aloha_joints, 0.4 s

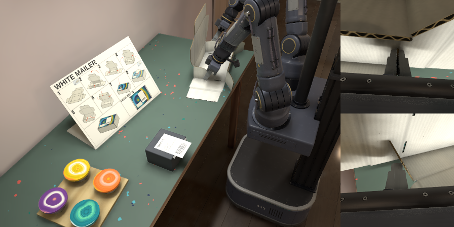R joints 26 17 14 108 19 37 -49, 484 -220 57, 36 50 -79, -39 85 36, 0. L joints -55 30 -21 123 -53 32 90, 408 50 18, 45 8 -89, -19 98 -1, 3. Torso joints 357. Base. Camera -63 1113 872, 41 -61 -68, -87 -48 -9
[-0.951, 0.519, -0.360, 2.140, -0.920, 0.559, 1.562, 0.02, 0.453, 0.305, 0.252, 1.892, 0.334, 0.653, -0.851, 0.00, 0.357, 0.000, 0.000, 0.000]

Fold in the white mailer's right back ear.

[-0.934, 0.544, -0.359, 2.135, -0.910, 0.545, 1.562, 0.03, 0.092, 0.277, 0.130, 1.998, 0.016, 0.482, -0.331, 0.00, 0.356, 0.000, 0.000, 0.000]
